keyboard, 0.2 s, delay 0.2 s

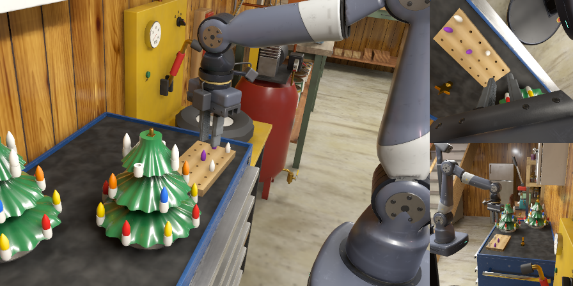R 25 400 791, 0 100 0, 71 0 -70, 24. Base. Camera 529, 4 46 89, 100 -9 0

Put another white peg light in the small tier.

> d4 f21 w17 q8
